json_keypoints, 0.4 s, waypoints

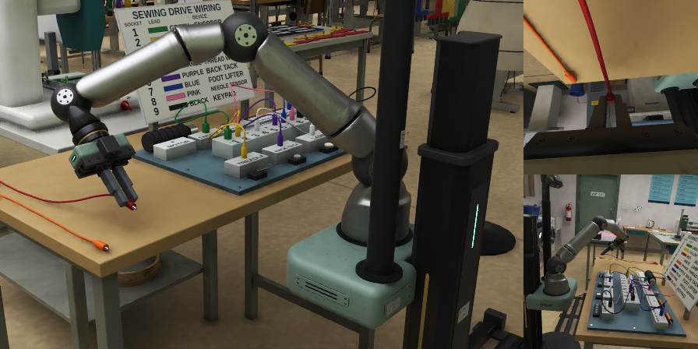R 304 454 73, -72 0 -69, -1 -100 0, 13. Base. Camera -645 1133 539, 63 -70 -34, -74 -67 1
{"arm": {"points": [391.4, 453.2, 155.6, 304.6, 469.9, 72.9, 304.3, 437.3, 73.0]}, "base": [0.0, 0.0, 0.000]}

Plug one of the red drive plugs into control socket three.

{"arm": {"points": [381.9, 352.6, 287.1, 337.2, 362.5, 175.8, 337.0, 342.5, 175.9]}, "base": [0.0, -0.1, 0.000]}
